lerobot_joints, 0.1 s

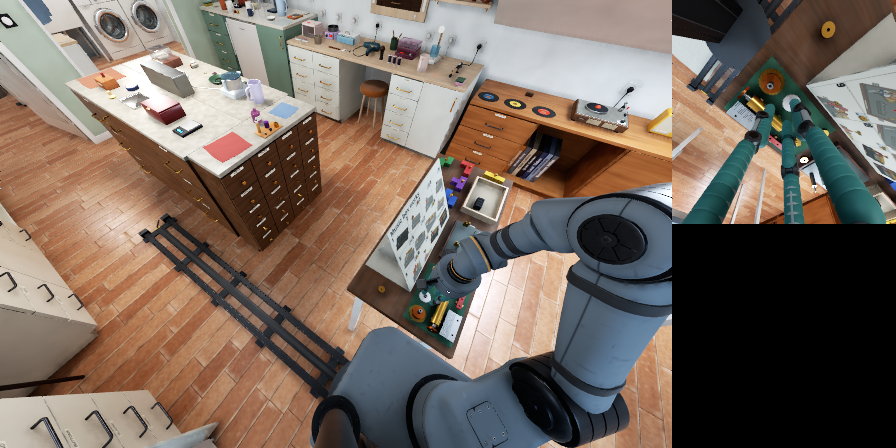R joints 37 -85 25 142 -5 15 45, 349 83 113, 1 0 -100, 0 100 0, 29. Torso joints 862. Base. Camera -2 208 825, 47 32 -82, 57 -82 0
{"j1.pos": 36.9, "j2.pos": -84.6, "j3.pos": 24.5, "j4.pos": 141.9, "j5.pos": -5.0, "j6.pos": 15.2, "j7.pos": 45.1, "grip.pos": 23, "t1.pos": 861.8, "forward.pos": 0.0, "left.pos": 0.0, "turn_left.pos": 0.0}

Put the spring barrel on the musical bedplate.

{"j1.pos": 38.3, "j2.pos": -90.0, "j3.pos": 29.4, "j4.pos": 145.9, "j5.pos": 0.1, "j6.pos": 4.9, "j7.pos": 49.2, "grip.pos": 20, "t1.pos": 861.9, "forward.pos": -0.1, "left.pos": 0.1, "turn_left.pos": 0.0}
